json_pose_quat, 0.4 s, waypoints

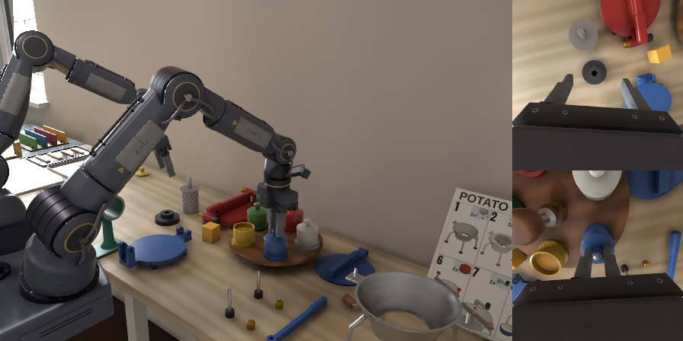R 553 -342 115, 0 0 -100, -17 -99 0, 18. L 547 97 182, 24 -9 -97, -34 -94 0, 80. Base. Camera -332 -1048 687, 71 62 -34, 66 -75 1
{"right": {"position": [0.553, -0.342, 0.115], "rotation": [0.001, 0.996, -0.085, -0.002], "gripper": 0.018}, "left": {"position": [0.547, 0.097, 0.182], "rotation": [0.024, 0.976, -0.173, 0.129], "gripper": 0.080}, "base": [0.000, 0.000, 0.000]}

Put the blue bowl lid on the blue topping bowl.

{"right": {"position": [0.553, -0.342, 0.114], "gripper": 0.042}}
